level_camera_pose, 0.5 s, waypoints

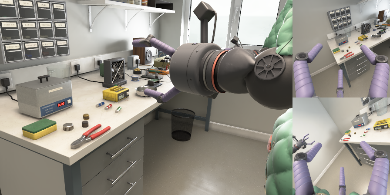R 302 144 932, -94 7 -33, -33 2 94, 102. L 12 78 462, -63 7 78, 74 -25 62, 102. Camera 559, 1 31 95, 100 -2 0
R576536483406507467467502594102 L503519365437507578574475562102

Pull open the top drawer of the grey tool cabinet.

R560557476426547452443493582102
